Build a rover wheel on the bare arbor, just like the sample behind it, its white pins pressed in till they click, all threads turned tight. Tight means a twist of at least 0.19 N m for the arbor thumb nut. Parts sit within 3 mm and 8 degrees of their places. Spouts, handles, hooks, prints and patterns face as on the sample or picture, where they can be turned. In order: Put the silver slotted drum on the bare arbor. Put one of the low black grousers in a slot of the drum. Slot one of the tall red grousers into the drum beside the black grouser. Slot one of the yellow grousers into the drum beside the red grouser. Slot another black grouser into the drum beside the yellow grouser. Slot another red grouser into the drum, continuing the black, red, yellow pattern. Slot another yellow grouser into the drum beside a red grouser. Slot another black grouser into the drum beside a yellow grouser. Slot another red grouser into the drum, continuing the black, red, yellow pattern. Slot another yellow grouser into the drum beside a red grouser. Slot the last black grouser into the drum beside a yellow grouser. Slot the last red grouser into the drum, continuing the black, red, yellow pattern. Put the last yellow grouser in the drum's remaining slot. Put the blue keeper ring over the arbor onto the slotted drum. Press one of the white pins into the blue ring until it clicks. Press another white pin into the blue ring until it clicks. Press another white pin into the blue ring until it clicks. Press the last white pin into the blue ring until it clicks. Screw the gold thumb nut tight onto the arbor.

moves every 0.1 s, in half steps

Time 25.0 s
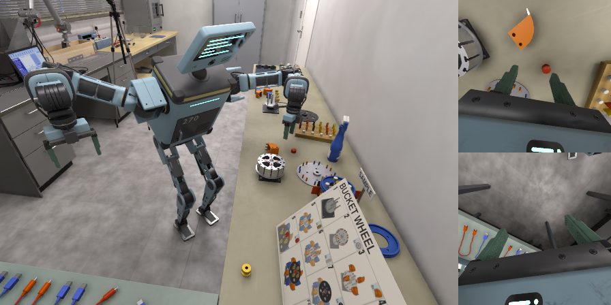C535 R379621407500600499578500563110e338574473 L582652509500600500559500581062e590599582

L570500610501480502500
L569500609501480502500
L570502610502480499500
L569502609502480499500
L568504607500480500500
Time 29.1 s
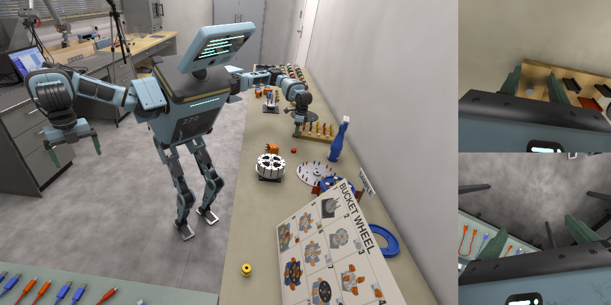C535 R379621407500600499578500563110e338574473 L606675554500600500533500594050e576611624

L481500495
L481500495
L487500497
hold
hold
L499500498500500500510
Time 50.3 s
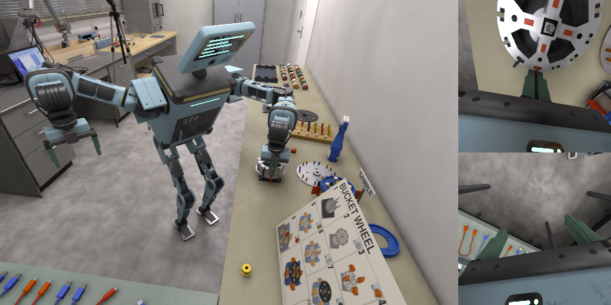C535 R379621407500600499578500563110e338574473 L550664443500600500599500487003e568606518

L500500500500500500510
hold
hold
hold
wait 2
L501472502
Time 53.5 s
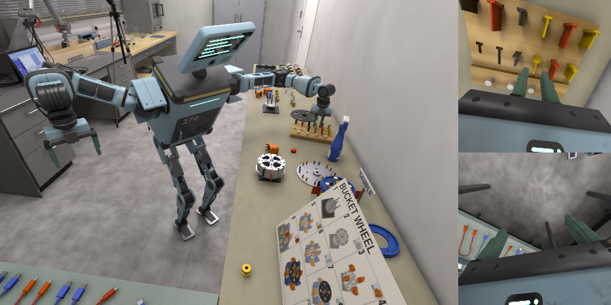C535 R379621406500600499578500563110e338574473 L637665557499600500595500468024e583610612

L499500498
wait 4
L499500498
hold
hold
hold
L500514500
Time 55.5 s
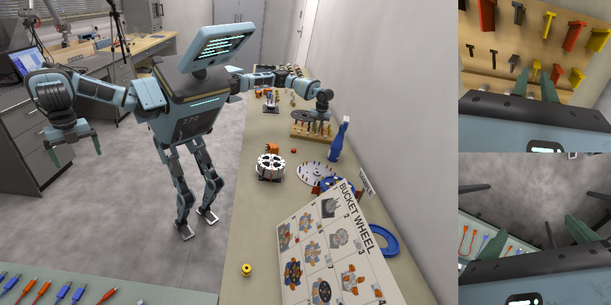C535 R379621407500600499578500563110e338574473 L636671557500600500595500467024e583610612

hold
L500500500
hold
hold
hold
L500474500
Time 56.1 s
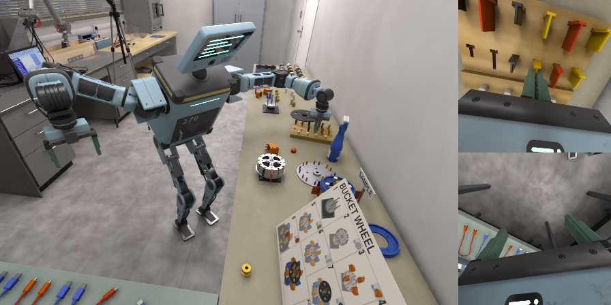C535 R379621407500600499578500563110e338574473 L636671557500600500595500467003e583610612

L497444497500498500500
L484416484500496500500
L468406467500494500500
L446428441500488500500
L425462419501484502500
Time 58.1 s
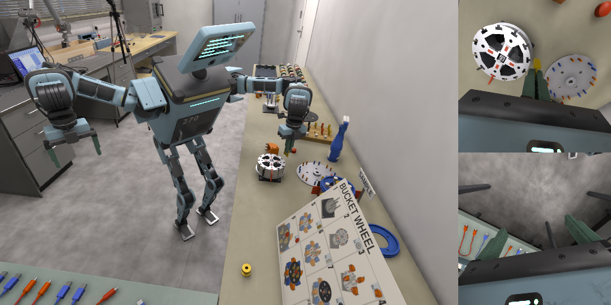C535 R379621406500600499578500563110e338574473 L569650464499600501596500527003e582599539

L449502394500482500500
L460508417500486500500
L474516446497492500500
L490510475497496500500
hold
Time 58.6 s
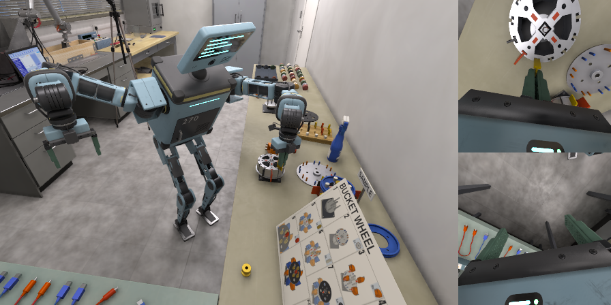C535 R379621406500600499578500563110e338574473 L560652444500600500593500538003e570600521

hold
hold
L502500499
L503502500
L503506500
L503508500500498500500
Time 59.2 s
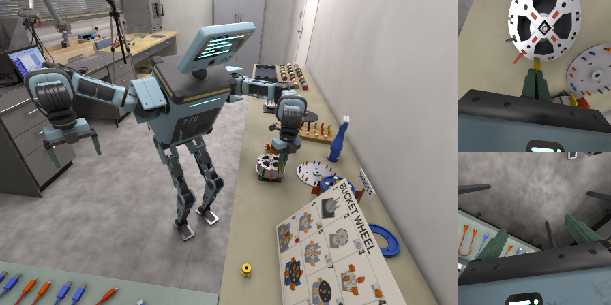C535 R379621407500600499578500563110e338574473 L560653444500600500593500538003e570601521

L500510500
L500510500
L500512500
L500512500
L500512500
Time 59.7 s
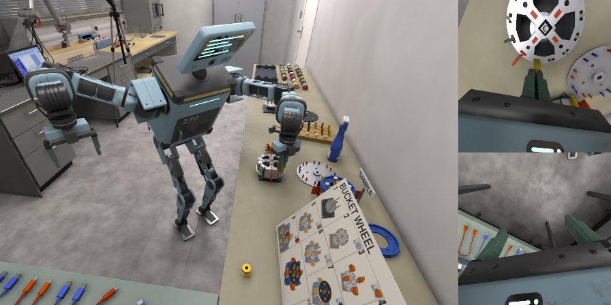C535 R379621407500600499578500563110e338574473 L560655444500600500592500538003e570602521

L500510500
L500510500
L500510500
L500510500
L500510500
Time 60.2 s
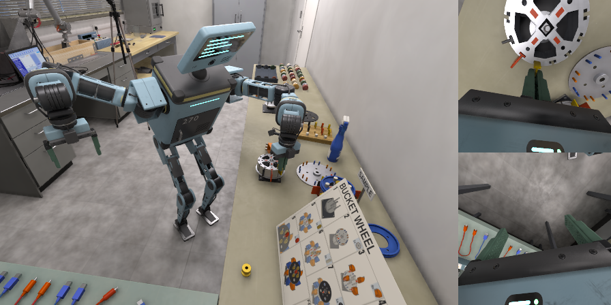C535 R379621406500600499578500563110e338574473 L560658444500600500592500538003e570604521

L500512500
L500512500
L500512500
L500510500
L500510500
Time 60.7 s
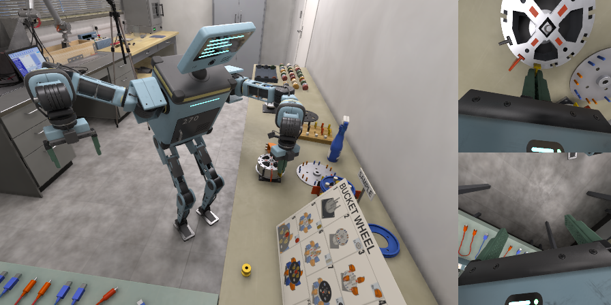C535 R379621406500600499578500563110e338574473 L560661444500600500592500538003e570606521

L500510500
L500510500
L500510500
L500510500
L500508500
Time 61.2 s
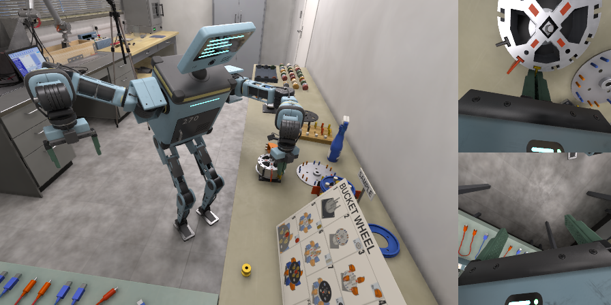C535 R379621407500600499578500563110e338574473 L560664444500600500592500538003e570607521

hold
L500502500
hold
L500502500500500500510
hold
hold
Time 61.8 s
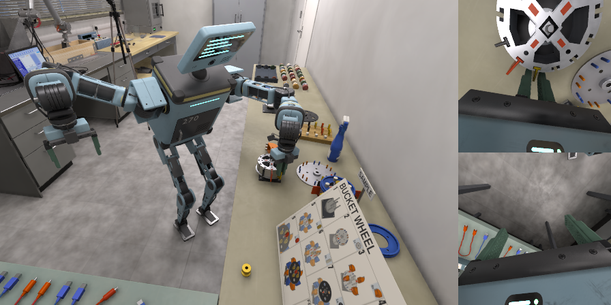C535 R379621406500600499578500563110e338574473 L560665444500600500592500538013e570607521

hold
hold
hold
L502476506500502500500e505480509
L511454520500504500500
L533456556500510500500
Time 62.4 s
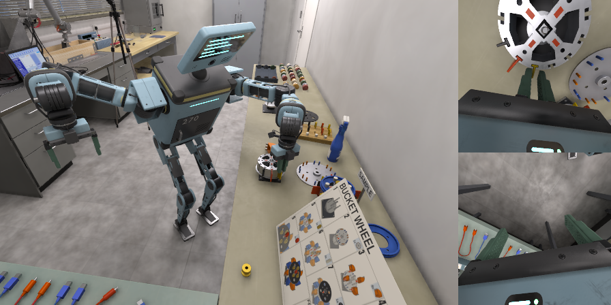C535 R379621406500600499578500563110e338574473 L561660446500600500593500537013e572604523

L555478592500516500511
L568490610500520500500e565490610
L567498616500520500500
L564500616500520500500
L566502614503520500500
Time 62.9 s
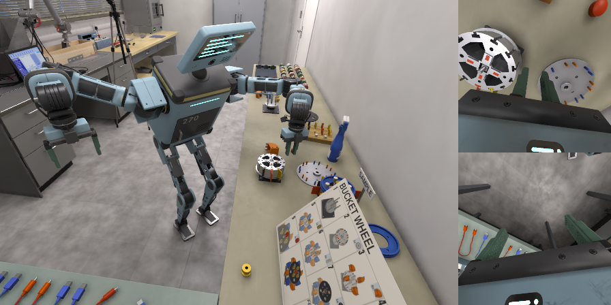C535 R379621407500600499578500563110e338574473 L578657475500600499598500520024e587603552

L569500614503522500500e525500615
L567502616503522500500
L567500616500520500500
L566500614500520500500
L566500614502520499500
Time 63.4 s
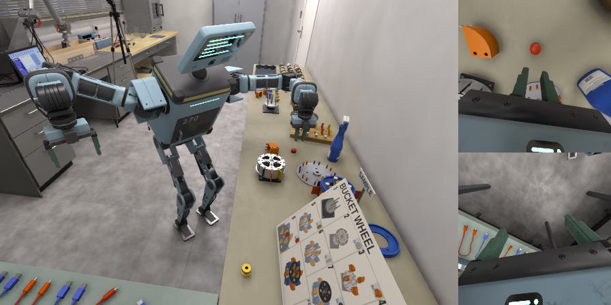C535 R379621407500600499578500563110e338574473 L596657506500600499600500501024e591605583

L566500614502520499500
L566500614501520502500
L566500614501520502500
L566500614502520499500
L566502614502520499500
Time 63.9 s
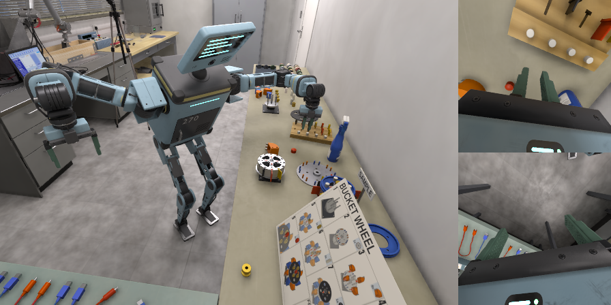C535 R379621407500600499578500563110e338574473 L614657538499600500598500482024e585608609

L564510608500520500500
L560522601500520500500
L540536571502514499500
L521542535502506499500
L506530511
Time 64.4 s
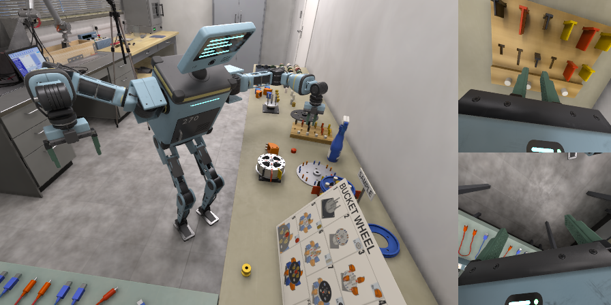C535 R379621407500600499578500563110e338574473 L627663559499600500595501468024e579610620

L501512502
hold
hold
L500512497
L500524497
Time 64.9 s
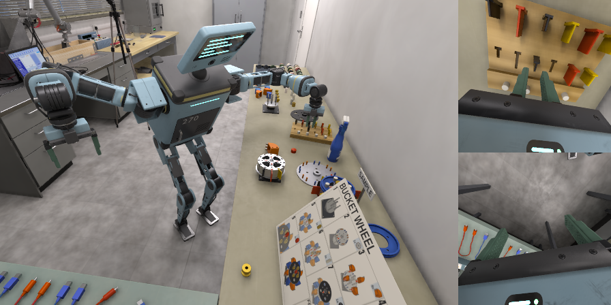C535 R379621407500600499578500563110e338574473 L627667559500600500595500468024e579610620

L500528500
L500526500
L500516500
hold
hold
hold
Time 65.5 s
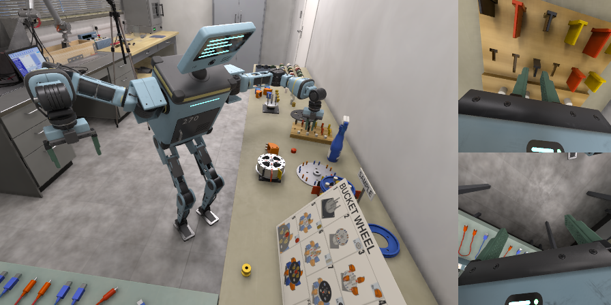C535 R379621406500600499578500563110e338574473 L627671559500600500595500468024e579611620

L500500500500502500476
hold
hold
hold
hold
hold
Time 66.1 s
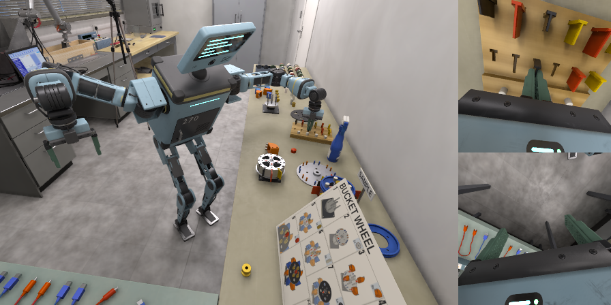C535 R379621407500600499578500563110e338574473 L627671560500600500595500467003e579611620

L500472500
L497442497500498500500
L489416480500492500500
L477406459500486500500
L461430428500478500500
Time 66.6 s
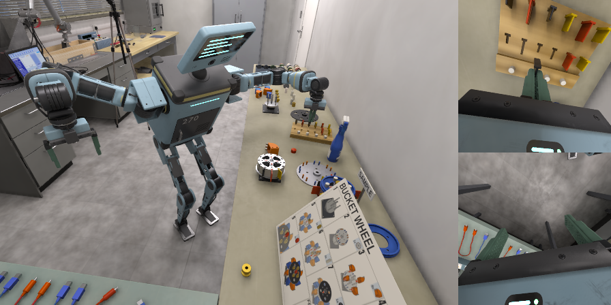C535 R379621407500600499578500563110e338574473 L623653553500600500597500475003e580609618

L447464401500468500500
L440488386501464502500
L437496383500462500500e531492425
L438500385498462501500e528486417
L438500385498462501500
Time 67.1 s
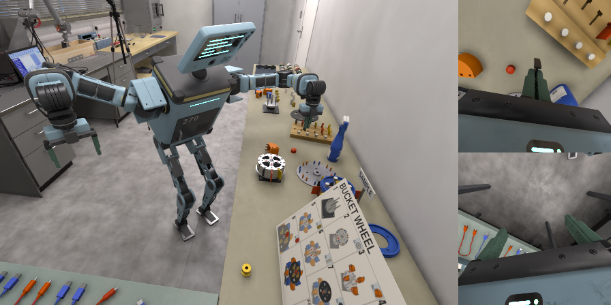C535 R379621407500600499578500563110e338574473 L607650523500600501600500509003e588607599

L440500386498462501500
L439500385500462500500
L439500385500462500500
L439500385497462500500e499492389
L437500386497462500500e491490388
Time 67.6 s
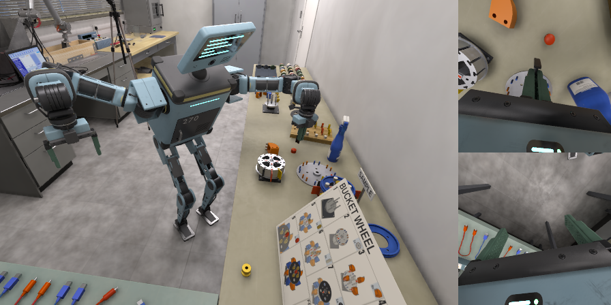C535 R379621406500600499578500563110e338574473 L590650491500600500590500543003e591606570

L437500386500462500500e482492390
L438502388500462500500e473492385
L440500386497462500500
L441500388497464500500
L442502395498466501500
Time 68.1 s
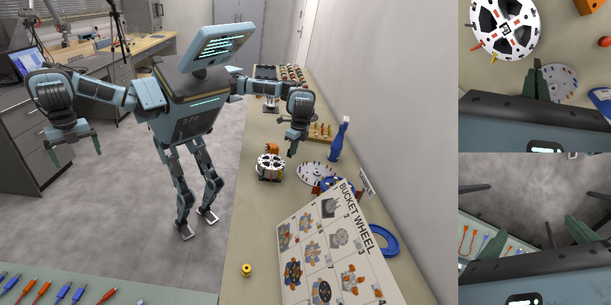C535 R379621407500600499578500563110e338574473 L573650460500600501570500572003e583604539

L455510418500474500500
L470516445499482498500
L487512475
hold
hold
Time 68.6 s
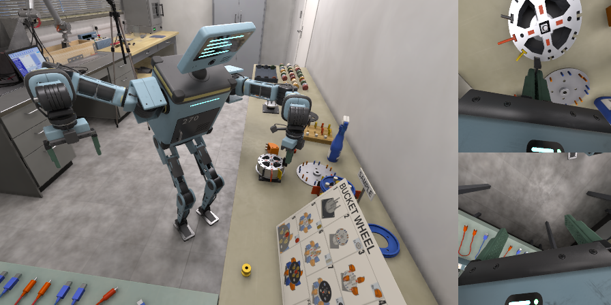C535 R379621407500600499578500563110e338574473 L568652450500600500561500579003e575605526

L500500500
hold
L500502500
L501504502500498500500
L501506502
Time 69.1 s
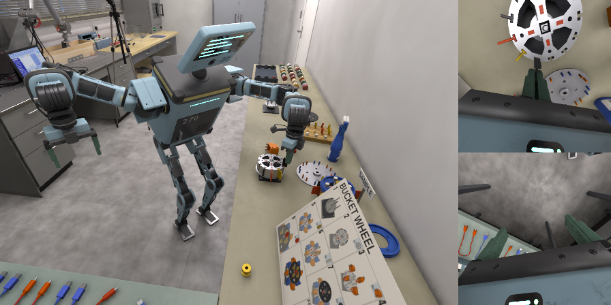C535 R379621407500600499578500563110e338574473 L568653450500600500561500579003e575605527

L500508500
L500510500e501500502
L500512500e501498502
L500510500
L500510500
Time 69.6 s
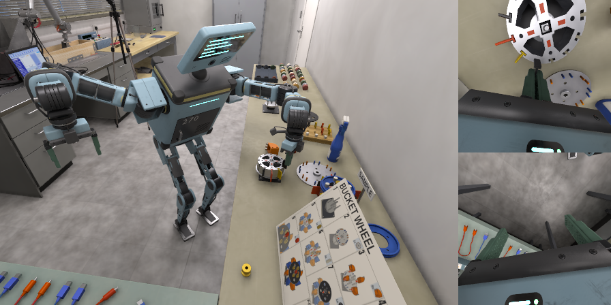C535 R379621407500600499578500563110e338574473 L568656450500600500561500579003e575606527

L500512500
L500512500
L500510500
L500510500
L500512500
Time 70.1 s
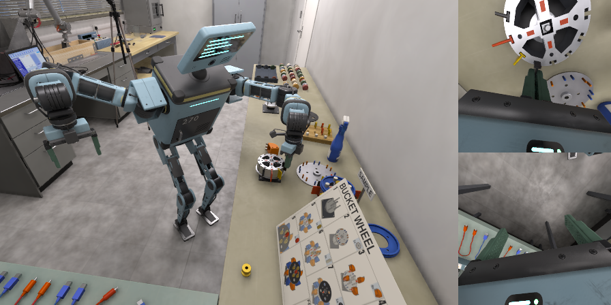C535 R379621407500600499578500563110e338574473 L568659450500600500561500579003e575607527

L500512500
L500510500
L500510500
L500510500
L500512500
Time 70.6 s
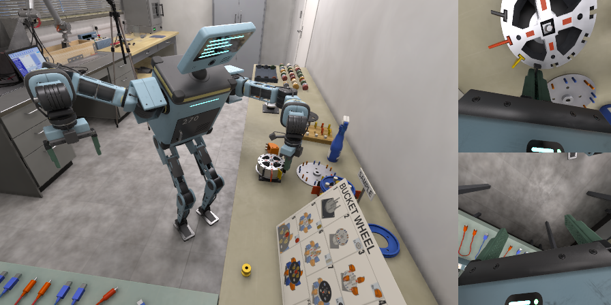C535 R379621407500600499578500563110e338574473 L568662450500600500561500579003e575609527

L500512500
L500512500
L500510500
L500510500
hold
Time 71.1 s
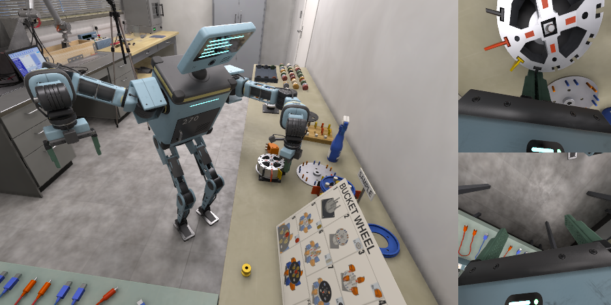C535 R379621407500600499578500563110e338574473 L568665450500600500561500579003e575611527

hold
hold
L500502500500500500510
hold
hold
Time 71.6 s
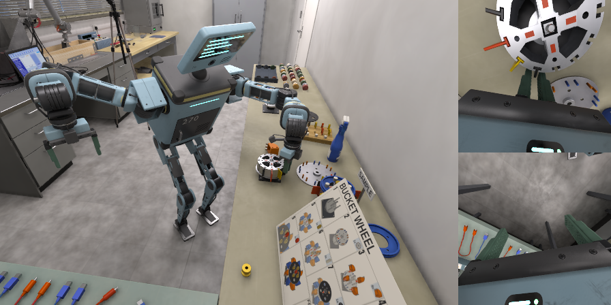C535 R379621407500600499578500563110e338574473 L568665450500600500561500579013e575611527

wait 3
L502476506500502500500
L508454519500506500500
L523456559500516500500
L537476602501528502511e554486593
L545492621500534500500e556492618
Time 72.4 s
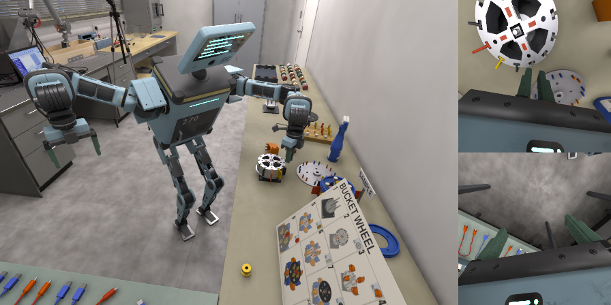C535 R378621406500600499578500563110e338574473 L572657462500600500570500572017e583607539

L545498626500536500500e547500622
L545502626501536502500e536506628
L548502627503536500500e525506627
L552502626503536500500e514504626
L558502623501536502500e503504620
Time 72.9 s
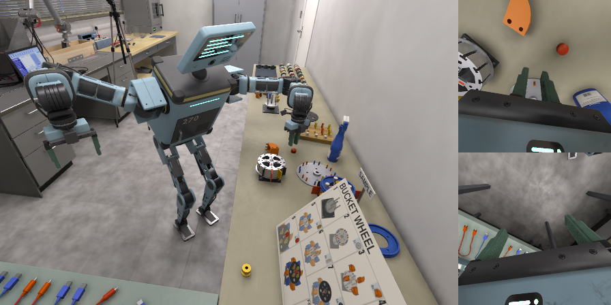C535 R379621406500600499578500563110e338574473 L585657497500600500590500544024e591608573

L567500616500536500500e494504612
L578500607502536499500e488502601
L587502599503536500500e485500582
L595502590501536502500
L603498584500536500500
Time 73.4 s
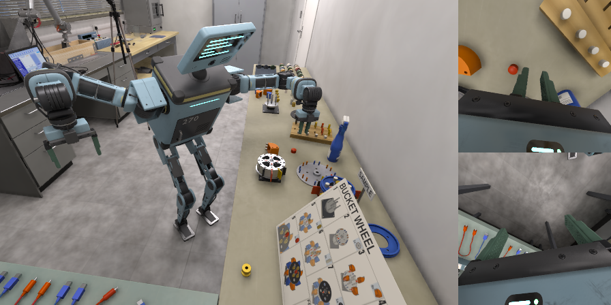C535 R379621407500600499578500563110e338574473 L607657525499600500599501512024e588609599

L607500580502536499500
L608500577502536499500
L608502577502536499500
L605510574499536498500
L597520567499532498500e504496492
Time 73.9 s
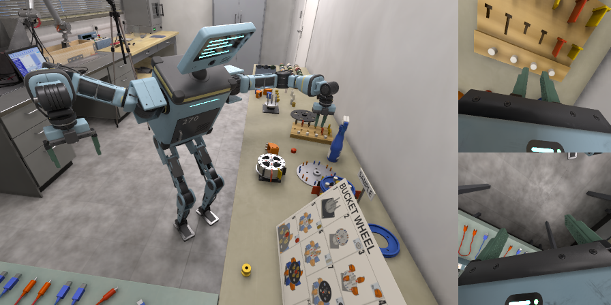C535 R379621407500600499578500563110e338574473 L636657546499600499598501479024e586610604

L568536548502522499500
L536544522502512499500
L512532505
hold
L499500498500500497500
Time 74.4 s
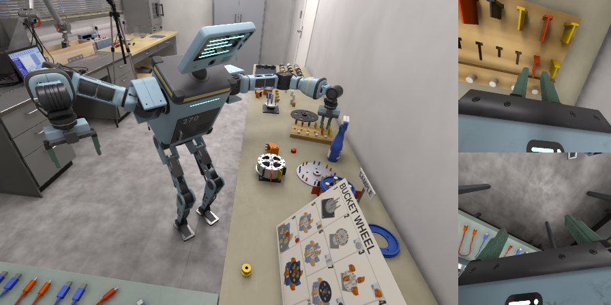C535 R379621406500600499578500563110e338574473 L646665553499600500595501468024e587610602

hold
hold
L502514499
L502526499
L500530500
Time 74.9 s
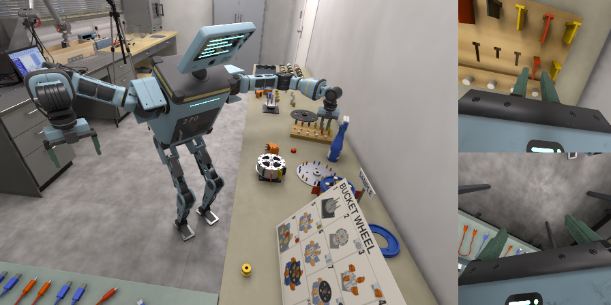C535 R379621406500600499578500563110e338574473 L646668553500600500595500468024e587611603

L500526500
L500516500
hold
L500500500
hold
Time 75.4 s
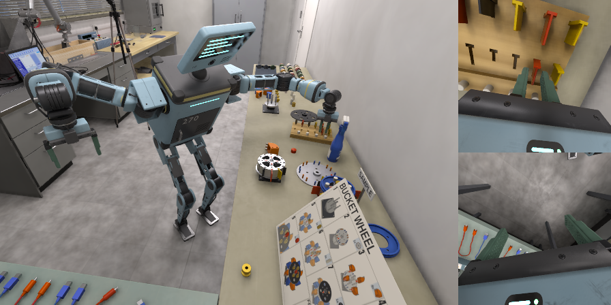C535 R379621406500600499578500563110e338574473 L646671553500600500595500468024e587612603

L500500500500500500476
hold
hold
hold
hold
hold
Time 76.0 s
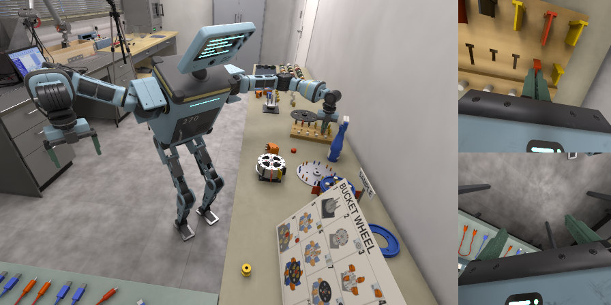C535 R379621407500600499578500563110e338574473 L646671553500600500595500468003e587612603

L500474500
L497444500
L485416489500492500500
L469406471500482500500
L443428446501468502500
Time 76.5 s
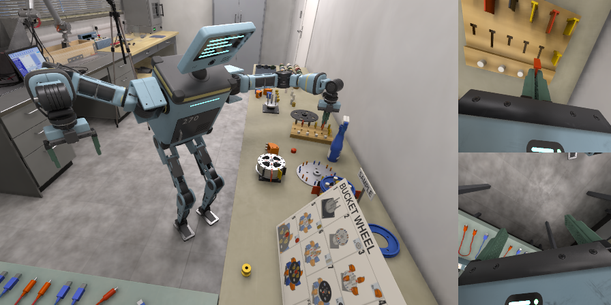C535 R379621407500600499578500563110e338574473 L641653549500600500597500477003e587609603

L419462427501456502500
L408486417500448500500e505492488
L406498414498446501500e506492479
L406502412498446501500e510494465
L406502412500446503500
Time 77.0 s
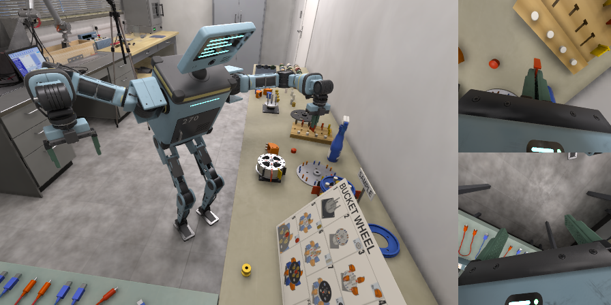C535 R379621407500600499578500563110e338574473 L616650526500600501597500526003e588607598

L411502408500446503500
L413502404498446501500
L419500399498446501500
L425500396498444501500e506490407
L431500394500444500500e501488403
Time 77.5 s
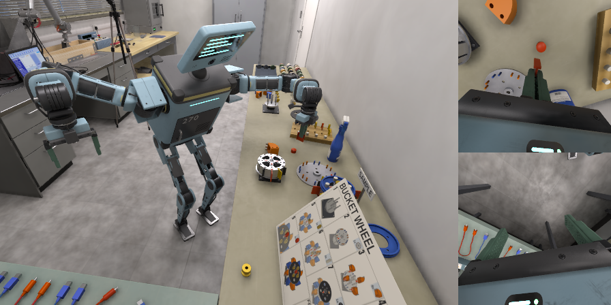C535 R379621407500600499578500563110e338574473 L594650499499600501572500570003e591606578

L435500390500446500500e493488394
L438502390500446500500
L440496389497446500500
L439504392497448500500
L443502397497450500500
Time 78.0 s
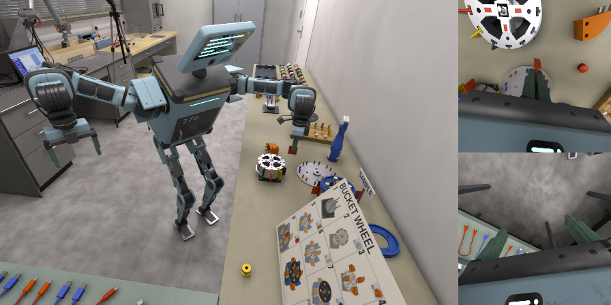C535 R379621406500600499578500563110e338574472 L577650469500600501529500596003e586604548

L457510419500462500500e466496424
L472514448500474500500
L488510476
hold
L500500500
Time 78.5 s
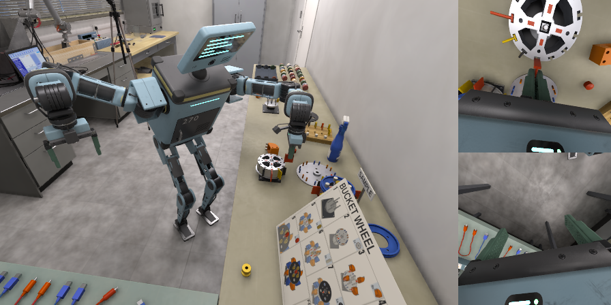C535 R379621407500600499578500563110e338574473 L572653459500600501513500599003e581604535

L500500500500500500500
hold
L498502501
L498504501
L501508502
L501510502
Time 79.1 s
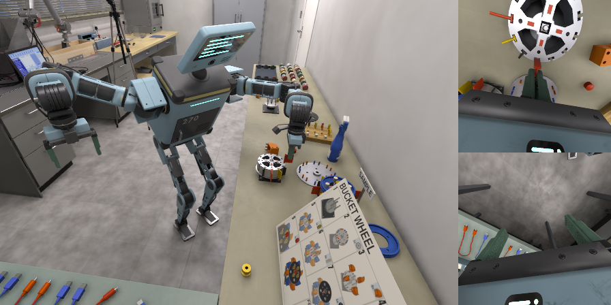C535 R379621407500600499578500563110e338574473 L572654459500600501513499599003e581605535

L500510500
L500510500
L500510500
L500510500
L500512500
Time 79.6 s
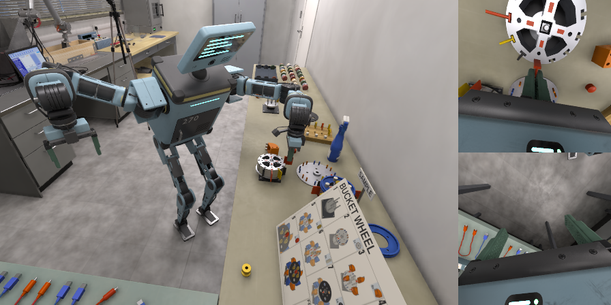C535 R379621407500600499578500563110e338574473 L572656459500600501513499599003e581606536

L500512500
L500510500
L500510500
L500510500
L500510500
